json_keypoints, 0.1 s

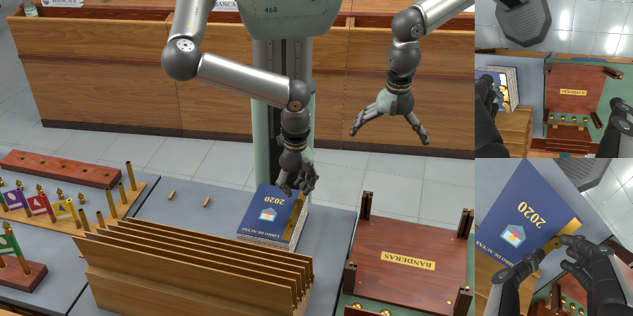R 448 -21 158, 2 1 -100, -45 89 0, 32, tips 0 -23 145, 23 17 146, 0 27 148, -23 16 145. L 428 225 302, -2 -4 -100, 38 92 -4, 126, tips 0 93 134, 23 -90 136, 0 -91 136, -23 -91 135. Base. Camera 1560 -166 1165, -78 -1 -62, 4 100 -6
{"right": {"points": [445.7, -21.7, 278.3, 459.5, -43.6, 158.3, 436.1, 2.6, 158.3], "thumb": [0.0, -22.7, 145.2], "index": [23.0, 16.9, 145.6], "middle": [0.0, 26.8, 147.7], "ring": [-23.0, 16.4, 145.3]}, "left": {"points": [430.4, 229.4, 422.3, 455.5, 292.6, 299.4, 399.9, 157.6, 305.5], "thumb": [0.0, 92.6, 134.2], "index": [23.0, -90.4, 135.9], "middle": [0.0, -90.7, 135.8], "ring": [-23.0, -90.6, 135.5]}, "base": [0.0, 0.0, 0.000]}

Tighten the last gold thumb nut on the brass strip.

{"right": {"points": [440.5, -50.6, 324.6, 460.8, -79.6, 204.8, 423.1, -21.2, 204.5], "thumb": [0.0, -34.7, 145.2], "index": [23.0, 31.9, 146.6], "middle": [0.0, 35.8, 146.7], "ring": [-23.0, 31.4, 146.3]}, "left": {"points": [429.9, 229.4, 422.5, 455.0, 292.7, 299.7, 399.4, 157.7, 305.6], "thumb": [0.0, 92.7, 134.3], "index": [23.0, -90.3, 135.9], "middle": [0.0, -90.2, 136.4], "ring": [-23.0, -90.5, 135.6]}, "base": [0.0, 0.1, 0.000]}
